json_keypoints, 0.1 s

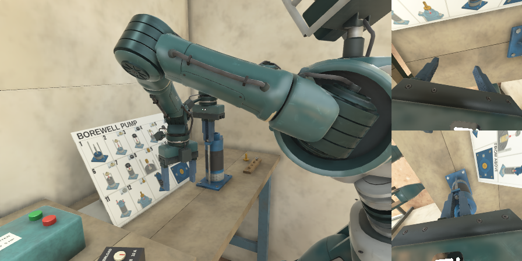R 443 -99 193, 1 -2 -100, 100 -9 1, 12. L 439 94 100, 1 -1 -100, -39 -92 0, 82. Base. Camera 37 639 410, 52 -83 -22, -85 -52 -3
{"right": {"points": [441.9, -97.2, 312.9, 427.1, -97.8, 192.8, 458.8, -100.8, 193.1]}, "left": {"points": [437.7, 94.8, 219.6, 419.1, 47.3, 99.7, 458.3, 141.0, 99.6]}, "base": [0.0, 0.0, 0.000]}

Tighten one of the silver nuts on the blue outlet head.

{"right": {"points": [440.9, -98.2, 312.9, 433.1, -99.4, 192.8, 453.0, -101.3, 193.1]}, "left": {"points": [437.7, 94.7, 219.9, 419.2, 47.3, 100.0, 458.4, 141.0, 99.8]}, "base": [-0.2, 0.0, 0.000]}
